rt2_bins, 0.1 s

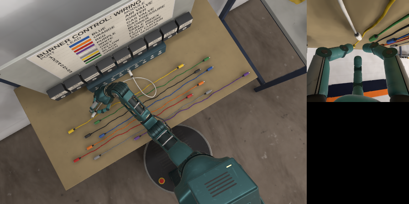R 522 262 55, -20 74 -64, -92 8 38, 24, tips 0 -20 152, 18 10 153, -17 10 152. Base. Camera 269 62 1281, 11 -6 -99, -51 -86 0

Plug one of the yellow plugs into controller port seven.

0 128 130 126 128 128 134 222 128 130 128 125 126 127 130 127 128 128 128 128
